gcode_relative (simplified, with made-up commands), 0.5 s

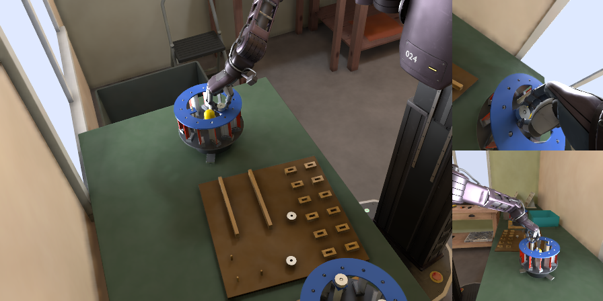R 479 -354 1028, 0 0 -100, 89 -46 0, 15, tips 11 25 104, 20 55 105, 5 51 105, -9 36 47, -19 35 43. Base. Camera 890 503 1853, -29 -62 -73, -86 51 -9

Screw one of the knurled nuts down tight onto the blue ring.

G91 G1 X0.7 Y3.0 Z21.3 A0.0 B0.0 C0.0 S46.8
M100 (thumb) -6.9 -29.8 4.1
M100 (index) 1.3 24.7 3.2
M100 (middle) 0.0 24.2 1.5
M100 (ring) 0.2 -2.1 5.3
M100 (little) 0.7 -3.0 2.9
